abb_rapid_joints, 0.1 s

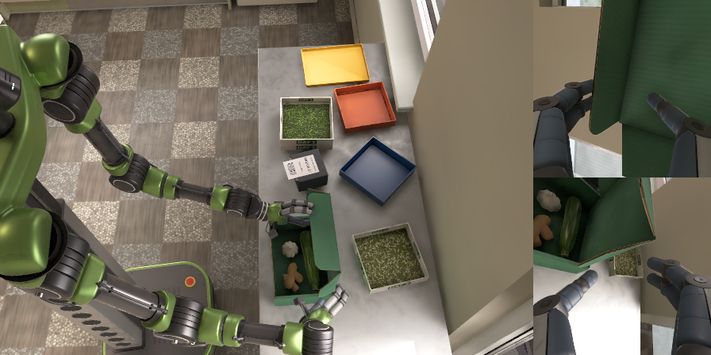R joints 17 27 72 29 -108 -44, 674 -233 232, 51 69 -51, 65 7 75, 63, tips 0 -41 145, 12 40 147, -12 40 147. L joints -20 1 83 -4 -18 5, 664 16 251, 91 -30 29, 27 -9 -96, 63, tips 0 42 146, 12 -39 147, -12 -38 147. Torso joints 757. Base. Camera 512 -621 1634, 2 50 -87, 99 -12 -5
T_ROB_R: MoveAbsJ [17.1,26.8,72.5,28.6,-107.8,-44.5], vmax, fine, tool0;
T_ROB_R: g_MoveTo 63.4;
T_ROB_R: Set_thumb [0.0,-40.7,145.4];
T_ROB_R: Set_index [11.5,39.7,146.7];
T_ROB_R: Set_middle [-11.5,39.8,146.6];
T_ROB_L: MoveAbsJ [-19.9,1.2,83.5,-4.5,-18.0,4.8], vmax, fine, tool0;
T_ROB_L: g_MoveTo 63.1;
T_ROB_L: Set_thumb [0.0,41.8,145.9];
T_ROB_L: Set_index [11.5,-38.9,146.5];
T_ROB_L: Set_middle [-11.5,-37.9,146.6];
Set_torso [757.3];
Set_base [0.0,0.0,0.0];

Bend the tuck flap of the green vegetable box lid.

T_ROB_R: MoveAbsJ [17.1,26.8,72.5,28.6,-107.8,-44.4], vmax, fine, tool0;
T_ROB_R: g_MoveTo 63.7;
T_ROB_R: Set_thumb [0.0,-41.5,145.3];
T_ROB_R: Set_index [11.5,39.9,146.8];
T_ROB_R: Set_middle [-11.5,39.5,146.7];
T_ROB_L: MoveAbsJ [-20.2,-0.4,86.7,-3.4,-27.7,3.7], vmax, fine, tool0;
T_ROB_L: g_MoveTo 44.8;
T_ROB_L: Set_thumb [0.0,41.4,145.3];
T_ROB_L: Set_index [11.5,-27.6,144.7];
T_ROB_L: Set_middle [-11.5,-33.5,145.8];
